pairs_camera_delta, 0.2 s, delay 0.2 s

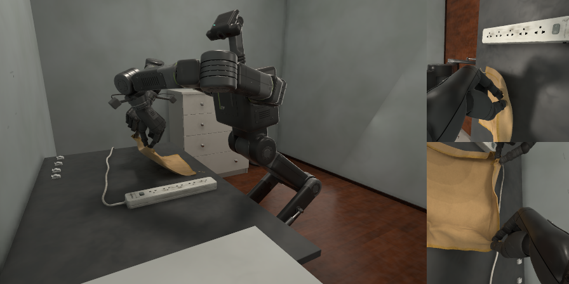R -316 -31 1044, -33 86 39, -10 38 -92, 0, tips 14 41 125, 16 53 126, 6 45 63, -10 43 56, -22 42 51. L -225 10 875, -29 76 58, -91 -41 8, 0, tips 16 -39 124, 17 -53 125, 7 -45 62, -11 -43 56, -22 -42 51. Camera 1118, 0 -96 -26

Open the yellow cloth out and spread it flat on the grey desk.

R: position x=-39 y=+53 z=+1 rotation rx=-3.9 ry=-6.4 rz=+4.2 thumb thumb_x=+5 thumb_y=+32 thumb_z=-15 index index_x=+7 index_y=-32 index_z=-17 middle middle_x=+0 middle_y=-1 middle_z=+1 ring ring_x=+0 ring_y=+0 ring_z=+0 little little_x=+1 little_y=-1 little_z=+1 | L: position x=-44 y=+56 z=-2 rotation rx=+1.9 ry=-11.1 rz=-3.5 thumb thumb_x=+2 thumb_y=-27 thumb_z=-13 index index_x=+5 index_y=+27 index_z=-14 middle middle_x=+0 middle_y=+0 middle_z=+0 ring ring_x=+0 ring_y=+0 ring_z=+0 little little_x=+1 little_y=+0 little_z=+0
